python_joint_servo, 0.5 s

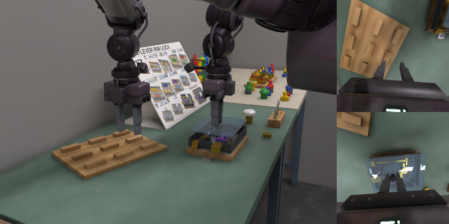R joints 106 0 -110 105 -67 10 -8, 354 65 935, 0 0 -100, 38 -92 0, 17. L joints 113 59 -123 109 -74 7 70, 446 297 943, 0 -1 -100, -93 -37 1, 39. Torso joints 747. Base. Camera -214 708 1208, 74 -61 -28, -64 -77 -2
right.servo_j([1.856, -0.005, -1.916, 1.825, -1.164, 0.182, -0.144])
right.gripper.move(0.017)
left.servo_j([1.980, 1.029, -2.154, 1.907, -1.285, 0.124, 1.216])
left.gripper.move(0.039)
torso.move(0.747)
base.move(0.000, 0.000, 0.000)

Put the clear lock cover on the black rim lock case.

right.servo_j([1.838, -0.016, -1.932, 1.812, -1.154, 0.166, -0.148])
right.gripper.move(0.000)
